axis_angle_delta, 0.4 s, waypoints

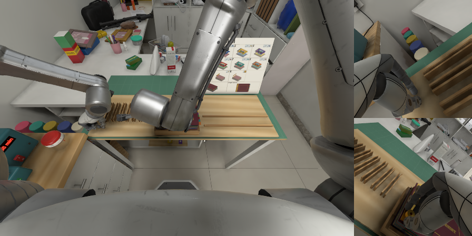R 417 87 113, 0 0 -100, 100 4 0, 12, tips 16 36 134, 26 64 135, 7 64 135, -10 46 61. L 431 386 24, 0 0 -100, 0 -100 0, 0, tips 17 -41 133, 18 -62 134, 7 -47 79, -11 -44 69. Base. Head 0 55. Camera 125 2 538, 57 0 -82, 0 -100 0

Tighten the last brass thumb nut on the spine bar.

right position: 0.2 0.0 0.0; rotation: 0.01 0.00 1.00 49.5; gripper: 2.1; thumb: -0.1 -0.5 0.0; index: 0.0 0.5 0.0; middle: 0.0 0.4 0.0; ring: 0.0 0.0 -0.1
left position: 0.0 0.0 -0.5; rotation: -0.80 0.44 -0.41 0.7; gripper: 0.4; thumb: 0.0 0.3 0.1; index: -0.1 -0.4 0.1; middle: 0.0 0.0 0.0; ring: 0.0 0.0 -0.1
base: 0.0 0.1 0.0
head: 0.0 -0.1
